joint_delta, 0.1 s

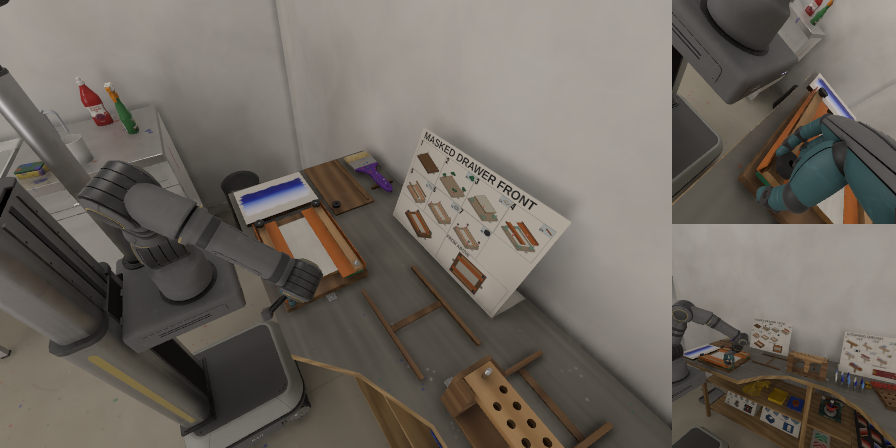R joints 86 26 40 110 7 79 -141, 277 -193 64, 0 0 -100, -6 100 0, 23, tips 13 14 104, 16 63 106, 6 37 63. Torso joints 513. Base. Camera 233 -615 703, 28 65 -71, 89 -45 -5

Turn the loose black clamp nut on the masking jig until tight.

R456550497433492507541502t499500500i496505500m500500500
